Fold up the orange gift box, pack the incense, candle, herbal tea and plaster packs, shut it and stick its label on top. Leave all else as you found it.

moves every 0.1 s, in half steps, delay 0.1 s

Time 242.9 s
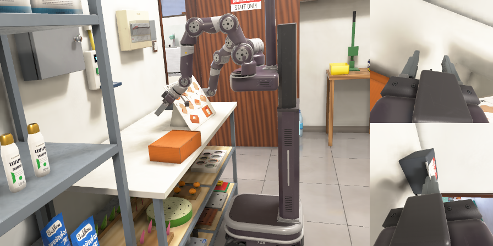C515 R481617862407519530482402506000e555546818 L452602689430571512517500599056e511495679

hold
R510504496
R518494493
R531482487
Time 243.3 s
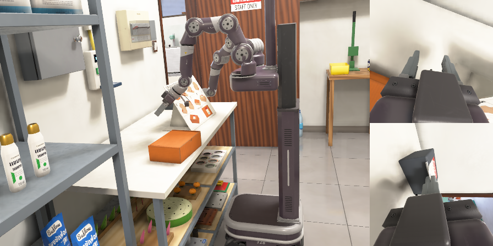C515 R481617862407519530482402506000e555546818 L452603689430571512517500599056e511495679

R543468484
R539454486
R535452484
R532446489
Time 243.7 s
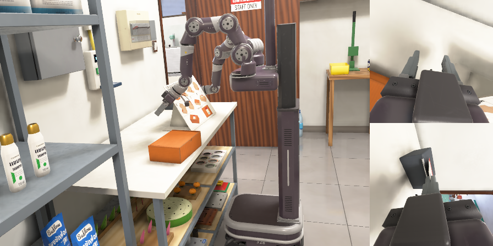C515 R489611859407521531480402507000e558536819 L452602690430571512517500599056e511495679

R528446491
R518464493
hold
R502496498
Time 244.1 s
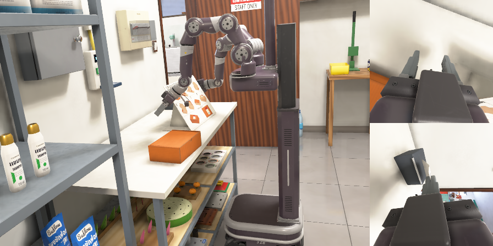C515 R494602857407521531480402507000e561525819 L452602690430571512517500599056e511495679

hold
R504496498
R526488497498504500500
R550480498498510500500
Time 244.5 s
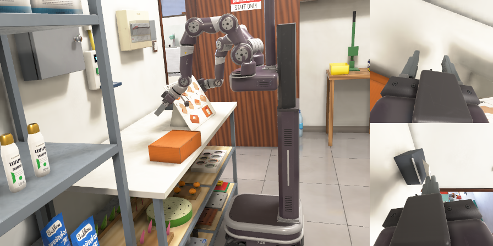C515 R495602857407521530480402507000e562525819 L452602690430571512517500599056e511495679

R574472503500516502500
R590470506502520504500
R596484508502524504500
R601502510502528502500
